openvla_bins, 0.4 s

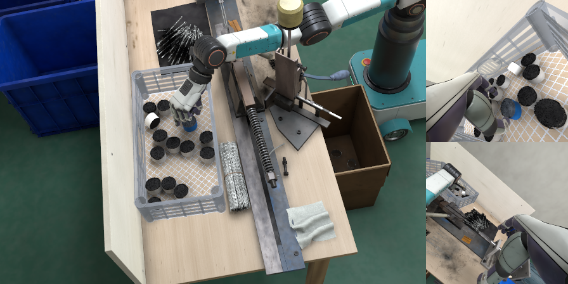R 154 -623 1490, 6 56 83, -97 22 -8, 93, tips 15 -10 122, 21 103 119, 4 105 123, -13 105 119, -28 102 98. L -75 -73 1501, 14 65 75, 83 -49 27, 31, tips 15 -13 122, 15 -82 123, 6 -36 86, -8 -31 77, -18 -32 69. Camera 2059, -11 -50 -86

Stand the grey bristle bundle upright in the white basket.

127 128 129 128 128 129 255 128 128 128 128 128 128 128 128 128 128 128 128 128 128 128 131 94 83 158 114 129 85 128 128 128 128 128 128 128 128 128 128 128 128 128 128 128
